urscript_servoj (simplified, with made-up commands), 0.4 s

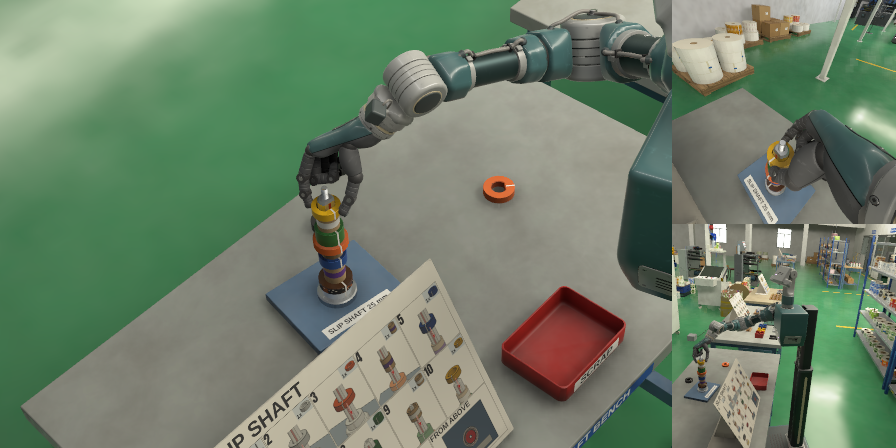R joints 54 36 -59 107 48 -62 66, 559 33 222, -6 50 -86, 99 12 0, 24, tips 15 19 124, 15 73 125, 6 44 64, -10 41 58, -21 41 52. Torso joints 752. Base. Camera -86 976 1396, 38 -57 -73, -87 -48 -8
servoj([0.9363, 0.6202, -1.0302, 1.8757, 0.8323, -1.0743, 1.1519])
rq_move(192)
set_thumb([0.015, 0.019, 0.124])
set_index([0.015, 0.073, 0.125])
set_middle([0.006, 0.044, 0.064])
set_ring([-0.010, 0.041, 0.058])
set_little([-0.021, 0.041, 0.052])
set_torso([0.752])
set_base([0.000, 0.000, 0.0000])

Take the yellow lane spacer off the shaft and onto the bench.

servoj([1.0036, 0.6192, -1.0143, 1.8971, 0.8861, -1.1360, 1.1674])
rq_move(232)
set_thumb([0.017, 0.037, 0.120])
set_index([0.017, 0.056, 0.122])
set_middle([0.006, 0.045, 0.063])
set_ring([-0.011, 0.042, 0.057])
set_little([-0.021, 0.042, 0.051])
set_torso([0.754])
set_base([0.000, 0.000, -0.0003])
